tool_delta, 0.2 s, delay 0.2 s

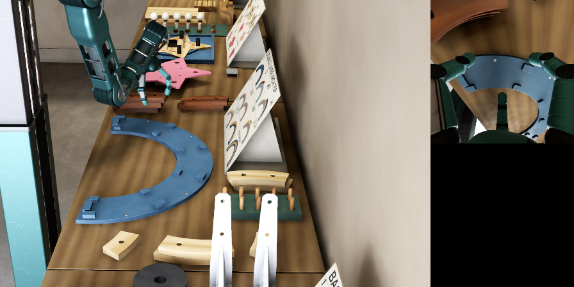R -207 828 2006, 11 99 2, 71 -7 -70, 94, tips 0 -55 152, 48 28 153, -48 28 153. Base. Camera 1788, 1 45 89, 100 -2 0

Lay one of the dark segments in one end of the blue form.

R546404501507493468501t500500501i500501500m500501500 B500500500
